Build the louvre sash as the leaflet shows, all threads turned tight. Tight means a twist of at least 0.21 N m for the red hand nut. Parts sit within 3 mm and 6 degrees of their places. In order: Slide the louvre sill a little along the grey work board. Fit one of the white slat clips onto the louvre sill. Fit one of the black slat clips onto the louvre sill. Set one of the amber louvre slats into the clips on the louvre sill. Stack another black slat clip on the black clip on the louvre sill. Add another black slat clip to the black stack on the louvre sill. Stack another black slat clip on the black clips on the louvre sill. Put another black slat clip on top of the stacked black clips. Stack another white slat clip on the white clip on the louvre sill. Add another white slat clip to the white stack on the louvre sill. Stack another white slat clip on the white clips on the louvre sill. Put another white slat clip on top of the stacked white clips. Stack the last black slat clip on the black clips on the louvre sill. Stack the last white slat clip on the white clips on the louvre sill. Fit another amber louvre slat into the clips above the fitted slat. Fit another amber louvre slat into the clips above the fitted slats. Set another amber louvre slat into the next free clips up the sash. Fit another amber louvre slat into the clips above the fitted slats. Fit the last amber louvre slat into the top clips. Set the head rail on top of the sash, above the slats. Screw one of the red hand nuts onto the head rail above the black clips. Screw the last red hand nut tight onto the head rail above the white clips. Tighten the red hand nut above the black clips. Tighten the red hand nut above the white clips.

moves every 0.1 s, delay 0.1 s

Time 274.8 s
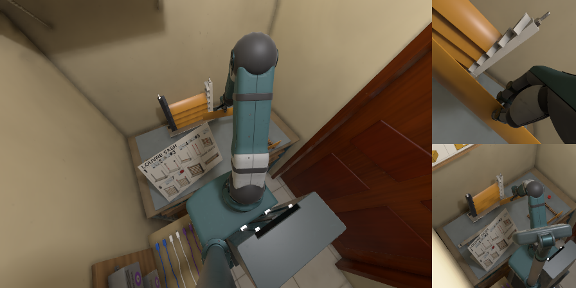C559 R508663413512599505475498597001t516539625i524555626m507555625e517543326

R455451516500490499500
R454452516500490499500
R453453517500491500500
R452454518500492500500
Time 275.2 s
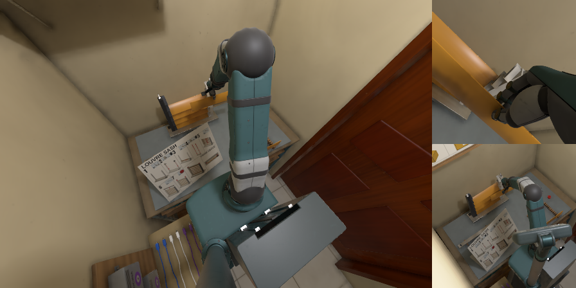C559 R493645419513599507462499593001t516539625i524555626m507555625e514540321

R451456519500492500500
R450459521500493501500
R448466525500495502500
R446474528499497503500
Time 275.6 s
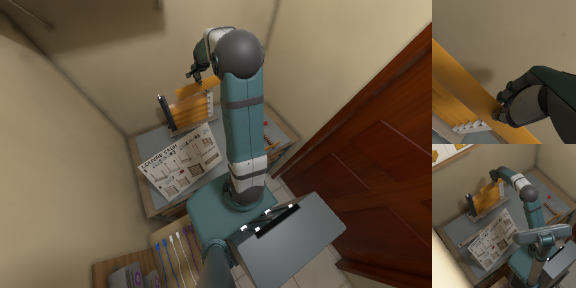C559 R473627427513599508452499588001t516539625i524555626m507555625e508541322

R448487529496499503500
R453499527494500502500
R466513521491501500500
R480524514489501497500
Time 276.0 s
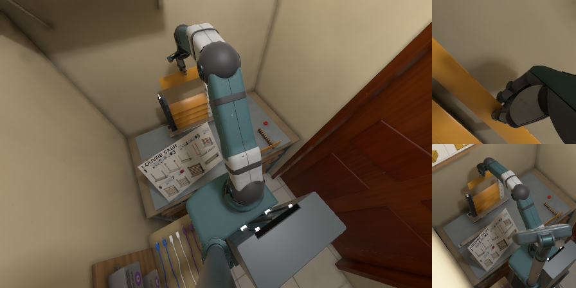C559 R452621438509600502450503586001t516539625i524555626m507555625e499552334

R491531508488500496500
R496533506488500495500
R498530504489500495500
R499525503490500496500
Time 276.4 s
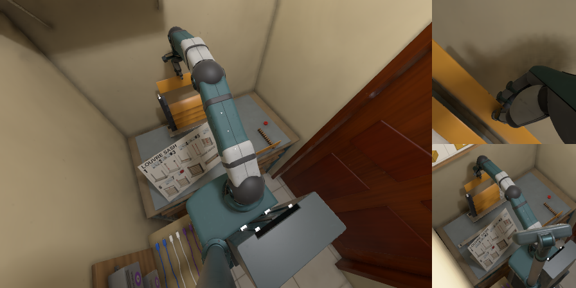C559 R447633442515598485451521585001t516539625i524555626m507555625e492570346

R500514501
R501505500498500499500
hold
hold
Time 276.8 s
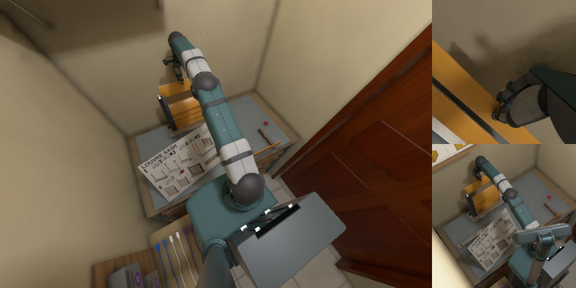C559 R447640442519595476452530583001t516539625i524555626m507555625e490581351

R503501496500502501500
R507503491499504501500
R508504490
R505506493500502500500
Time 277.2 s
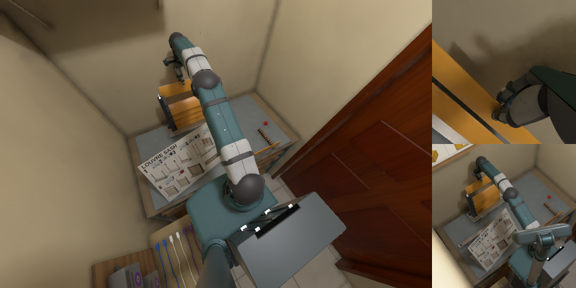C559 R448640441518595475454530584001t516539625i524555626m507555625e491577350

R502508496500501500500
R501508497
R501507498
R501507498
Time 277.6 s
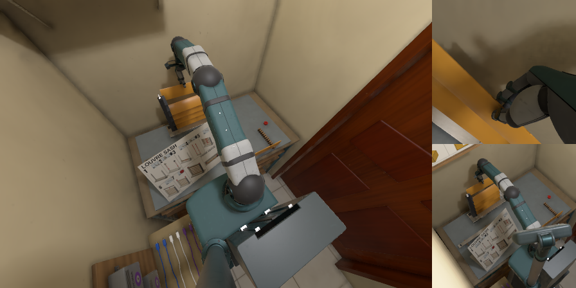C559 R450643438517595474456531584001t516539625i524555626m507555625e492573348

R502508497
R502508497
R500509500
R498510503
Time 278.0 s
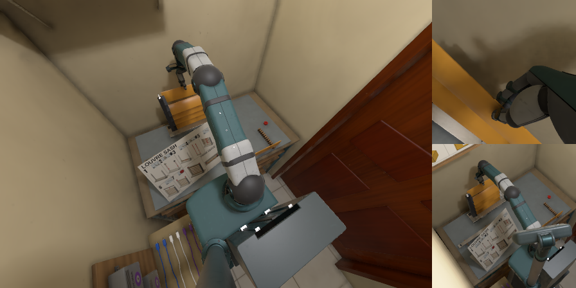C559 R450647437517595474456531584001t516539625i524555626m507555625e492572348

R498511503
R499511500
R501512495
R502513493
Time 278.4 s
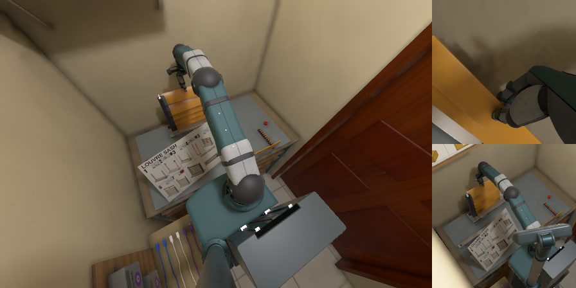C559 R450651438517595474456531584001t516540625i524555626m507556625e492575349

R503513492
R503512492
R502507495
R500503498
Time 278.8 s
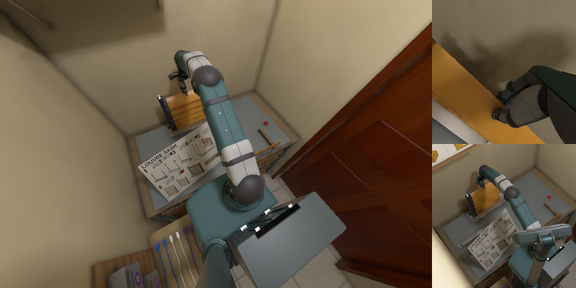C559 R451656435517595474456531584001t516540625i525556626m507556626e492572348

R500502500500500500500
hold
R500500500
hold
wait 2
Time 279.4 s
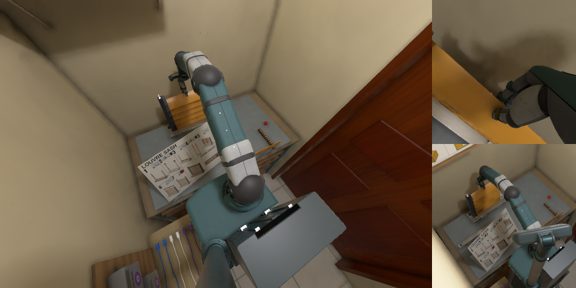C559 R451656435517595474455531584002t515540624i525556626m507557626e492572348

Rt501507498i499496499
Rt500503499i499498499m500498499
Rt500499500i500501500m500501500
Rt500497500i500503500m500503500
Rt500495500i500505500m500505500
Rt500492500i500506500m500507500
Rm500504500
Rt500496500i499502500m500501500
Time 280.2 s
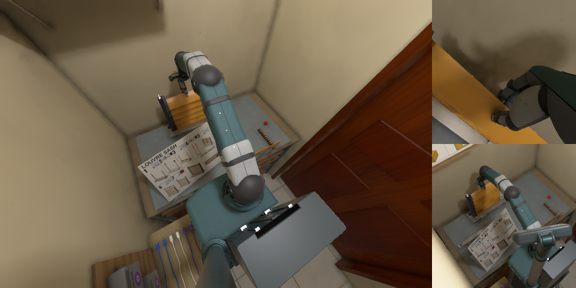C559 R451657435517595474456531584012t515535625i524561626m507562626e492572348

Rt500499500
R498493505
R495484511
R501477508501501500500
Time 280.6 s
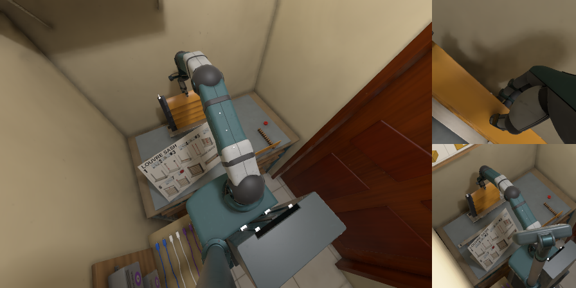C559 R451656435517595475455530584017t515531625i524563626m507563626e492573348

R512474500502502501500
R528480488503503501500
R540494479503504501500
R548510474502506501500
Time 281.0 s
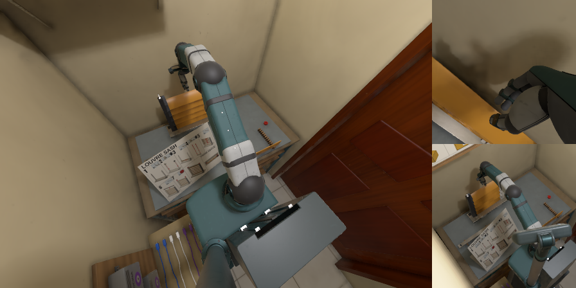C559 R455647436515596477457528586017t515531625i523563626m507563626e495566345

R551522474501507500500
R552529476501507500500
R553533480500507500500
R553535485500508500500
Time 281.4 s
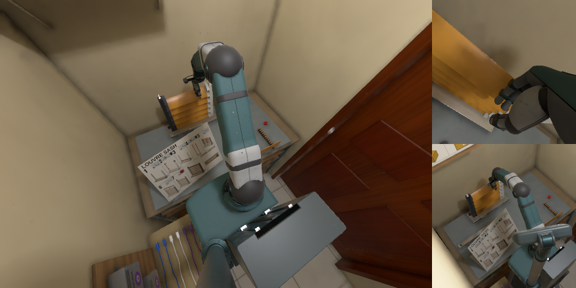C559 R475654426512597478465525590017t515531625i523563626m507563626e505554338

R554538490499509500500
R554538495498510500500
R555539499498511500500
R554539501498511500500
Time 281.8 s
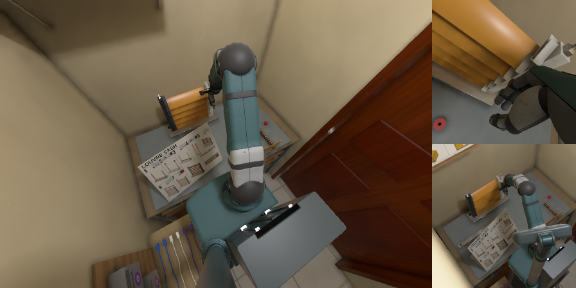C559 R496669421510597476477526594017t515531625i523563626m507563626e512554340

R554539502498511500500
R553537502498510500500
R551536503498510500500
R541529503498508500500
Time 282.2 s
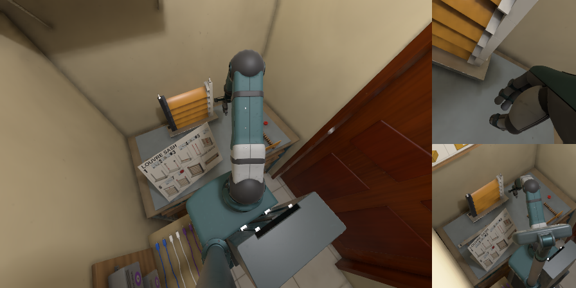C559 R518685421505596472492529595017t515531625i523563626m507563626e521563348

R531522502499506500500
R518512501
hold
R502500500
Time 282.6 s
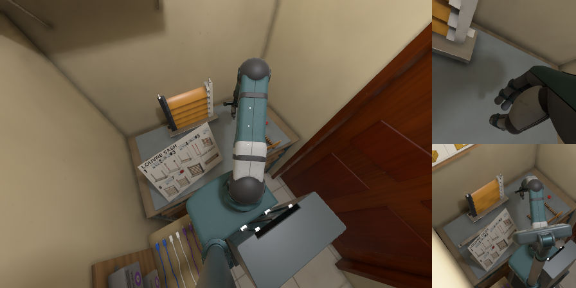C559 R530695422503595469501531595017t515531625i523563626m507563626e528570352

R500500499500500500500
hold
R500499500 B495500504
B483500512
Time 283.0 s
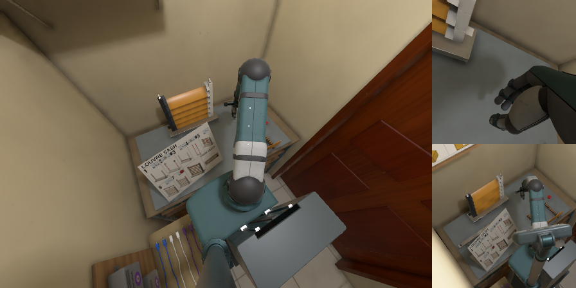C559 R531695422503595469501531595017t515531625i523563626m507563626e528570352

B468499522
B455499531
R500499498 B445498536
B439498541
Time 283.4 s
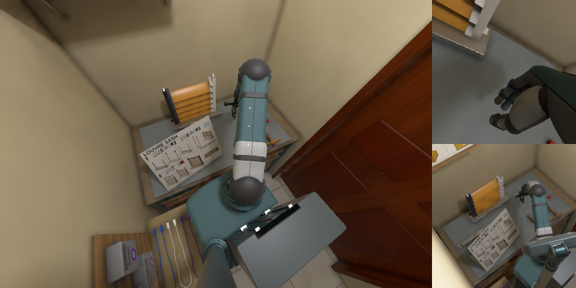C559 R531695422503595469501531595017t515531625i523563626m507563626e528570355

R499500500 B436498544
R500499499 B437498543
B441498540
B449498535
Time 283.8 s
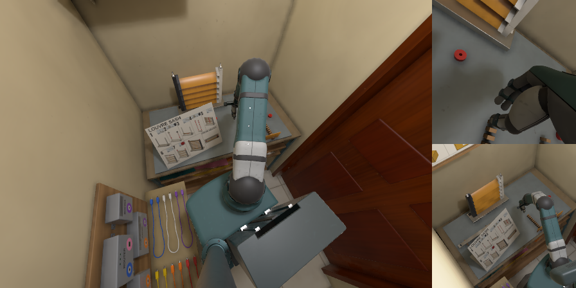C559 R531695422503595469501531595017t515531625i523563626m507563626e528570356

B461499527
R500501501 B475499517
R501501502 B489500507
hold
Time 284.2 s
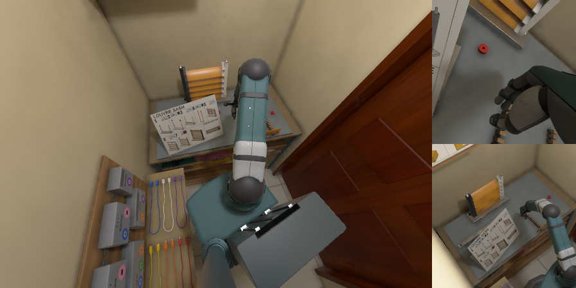C559 R531694422503595470501530595017t515531625i523563626m507563626e528570354

hold
hold
hold
R510501494503498498500t500501500i500499500m500499500
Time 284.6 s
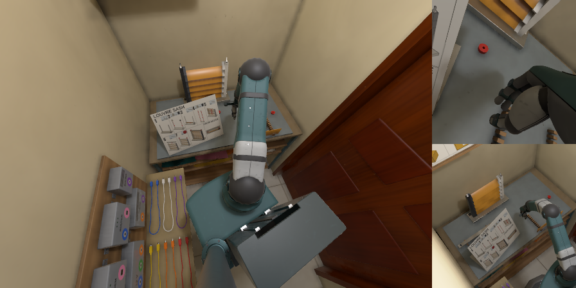C559 R531695422503595469501531595017t515531625i523563626m507563626e528570352

R521503488506495496500
R534503481509493493500
R542504476511491490500
R548506472513491488500
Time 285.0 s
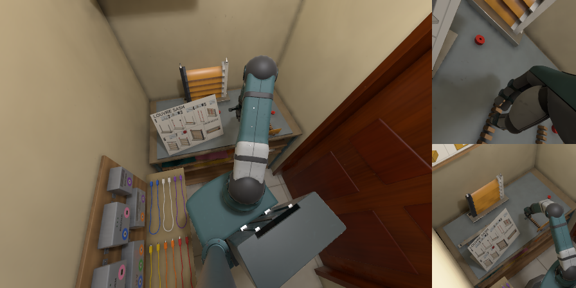C559 R544696416514597482494519598015t515532625i523562626m507562626e534566349

R551507470513491485500
R553507470512492483500
R553507471510493482500
R548507473509494482500
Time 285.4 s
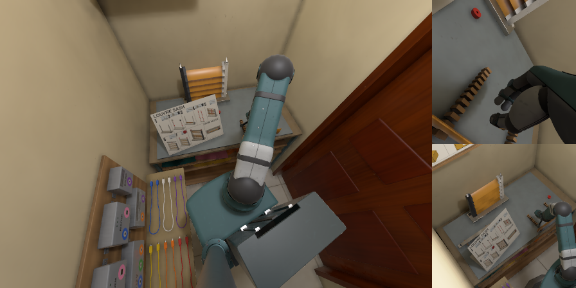C559 R562698406533594499486506599015t515532625i523562626m507562626e541564346

R542506477507495483500
R533505482505497487500
R523504487503499491500
R513502493502499495500
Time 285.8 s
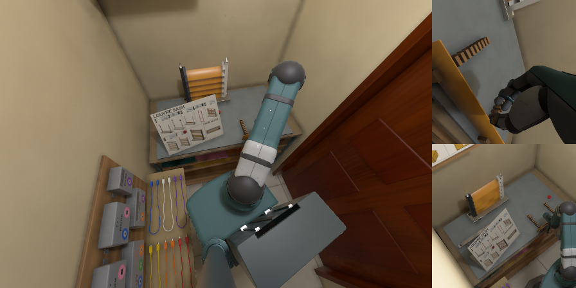C559 R578700398552585510481500598015t515532625i523562626m507562626e550568345

hold
hold
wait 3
R501500500500500500500
hold
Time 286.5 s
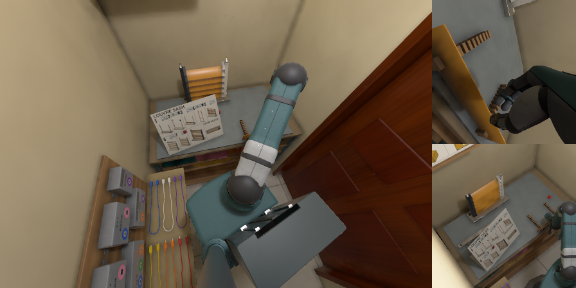C559 R581701397554583511480500598015t515532625i523562626m507562626e553569345

hold
hold
R499508504500499500500
R499516507500498499500
R499519507
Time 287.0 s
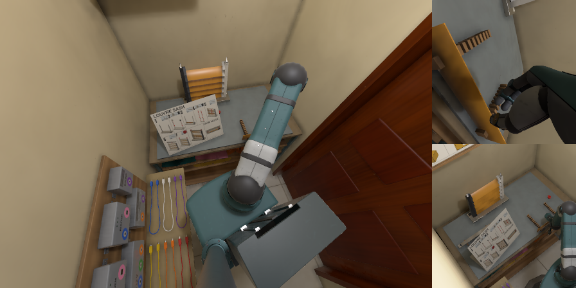C559 R581702397555583511480500598015t515532625i523562626m507562626e553570346

R499517504
R499516502
R499514500
R500509500
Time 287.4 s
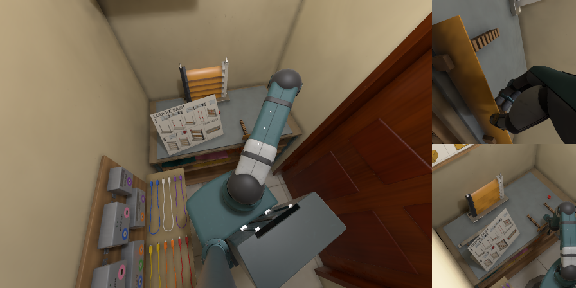C559 R581709399555583512479500598015t515532625i523562626m507562626e554577350

hold
hold
Rt500505500i500493500m500494500
hold
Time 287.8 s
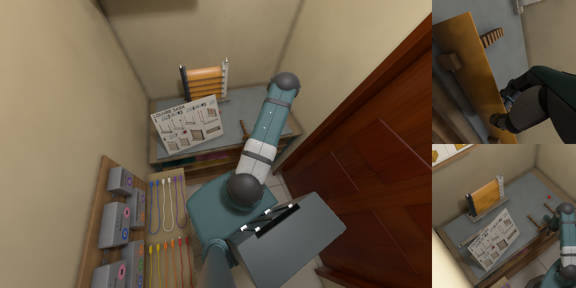C559 R581711399555583512479500598015t515532625i523562626m507562626e554579351

Rt500505500i500493500m500494500
Rt500505500i500493499m500494499
Rt500505499m500494499
Rt500503499i500497499m499498499
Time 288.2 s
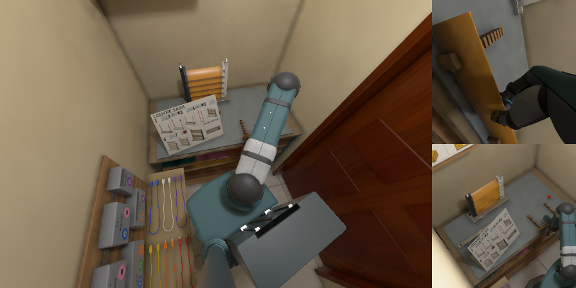C559 R581711399555583512479500598003t515537625i524554626m507554626e554579351

Rt500505498i499497499
hold
hold
R500486500m500498499
R500471500
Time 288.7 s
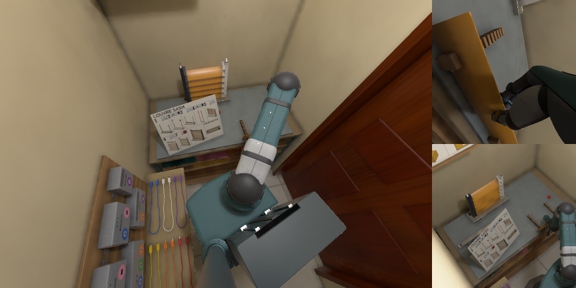C559 R581711399555583512479500598002t515537624i524554626m506554626e554579351

R498462500500499500500
R493462501500498500500
R481461504500496500500
R467460506500493500500
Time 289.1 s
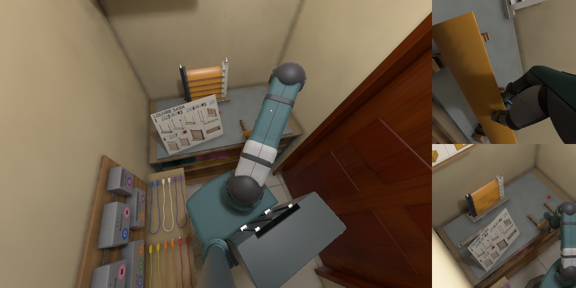C559 R579698399555583513478500597002t515537624i524554626m506554625e551567345

R456458507500490500500
R450458508500489500500
R447457510500488500500
R446457510500488500500
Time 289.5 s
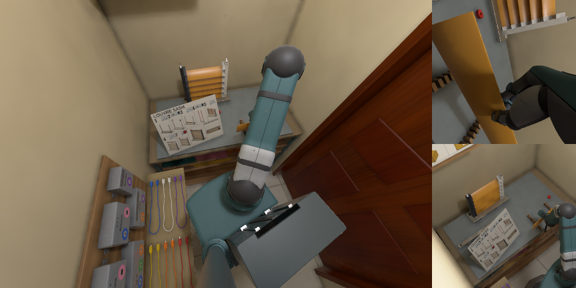C559 R563681402553582520466500594002t515537624i524554626m506554625e539553337

R446457509500488500500
R446457509500488500500
R445457510500488500500
R445456511500488500500
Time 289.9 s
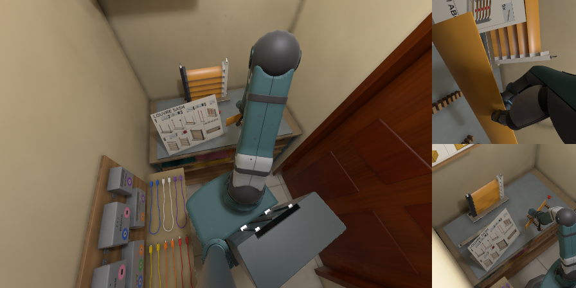C559 R542664406549582529450500587002t515537624i524554626m506554625e528542325

R445456510500488501500
R445457510500488501500
R445457510500488500500
R445457510500489500500
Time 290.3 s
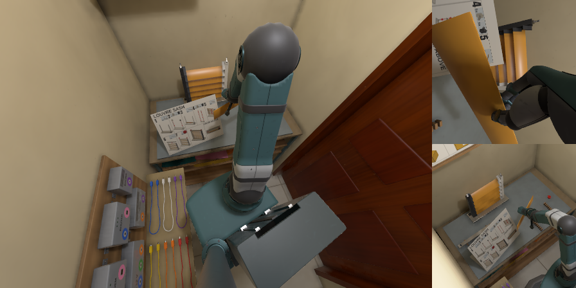C559 R520646410544582536436500577002t515537624i524554626m506554625e521535312

R446457510500489501500
R449460509500490501500
R459468507500492500500
R470477505500494500500
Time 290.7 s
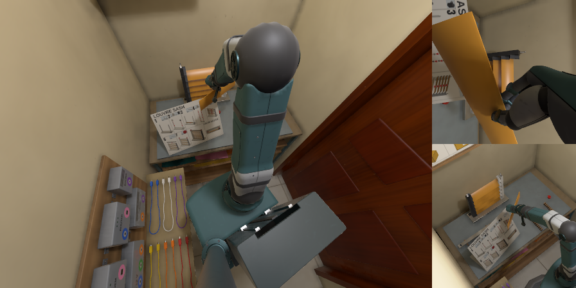C559 R499629414538582543425500566002t515537624i524554626m506554625e517532305

R483487503
hold
hold
hold
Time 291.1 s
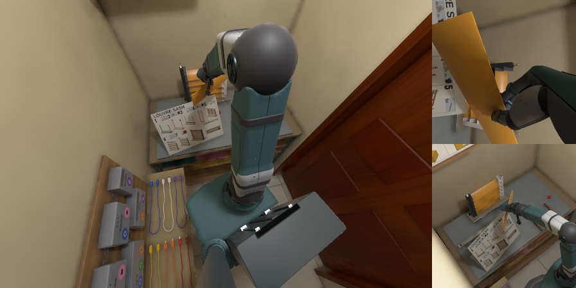C559 R491622416535582544422500562002t515537624i524554626m506554625e516532303

B501500501
B506500508
B516500523
R498500501 B529501540
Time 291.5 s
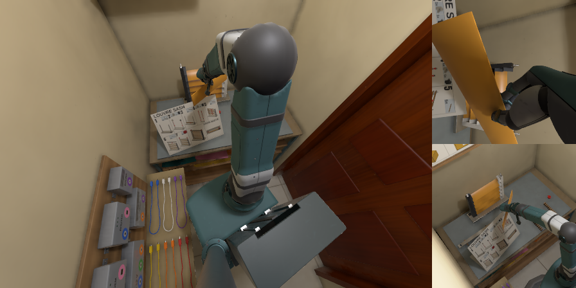C559 R490622416535582545422500562002t515537624i524554626m506554625e515532304

R497501502 B540502555
B547503564
R499500501 B551503570
R499499499500500500500 B551503570
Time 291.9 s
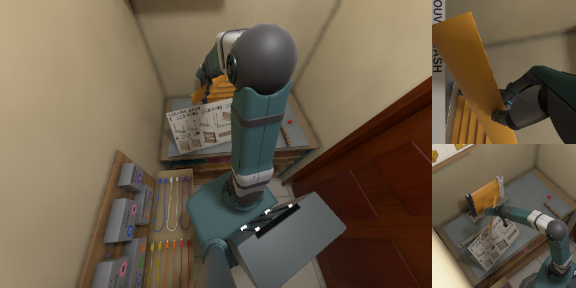C559 R490623416535582545421500562002t515537624i524554626m506554625e516532303

B549503568
B544503561
R501499499 B536502549
B525501534
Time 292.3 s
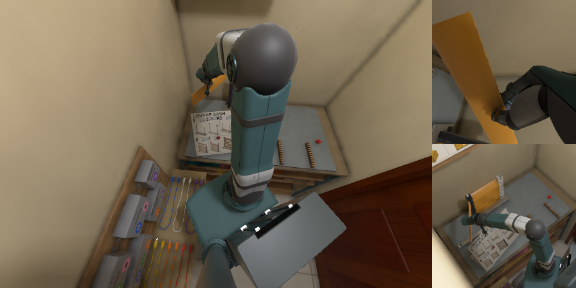C559 R490623415535582544421500562002t515537624i524554626m506554625e516532303

R502499499 B512501516
R503499499 B505500499
B504500479
R500499500 B508500460
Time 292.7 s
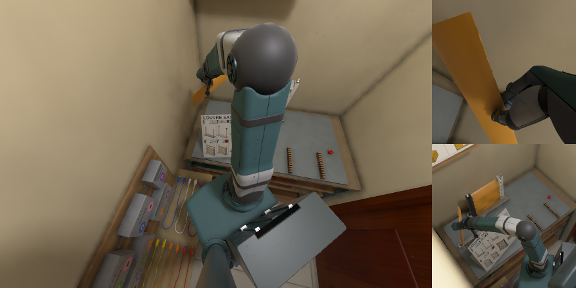C559 R491623416535582544422500562002t515537624i524554626m506554625e516532304

R500501502 B511500444
B513500435
B513500434
B513500439
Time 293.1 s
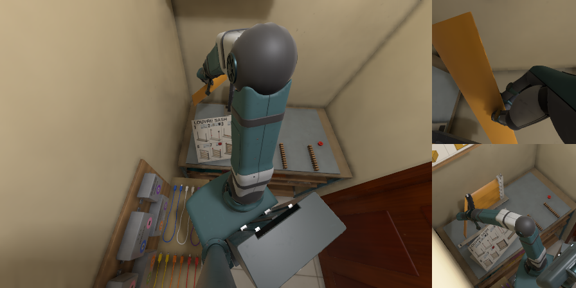C559 R491623416536582544422500562002t515537624i524554626m506554625e516532303

B510500451
R500499500500500500500 B507500468
R500499499 B503500487
R499498498
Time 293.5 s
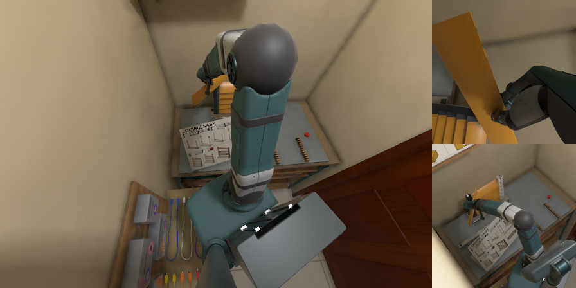C559 R491623416535582544422500562002t515537624i524554626m506554625e516532303

R499499499 B500500500
B501500498
B501500495
B501500493
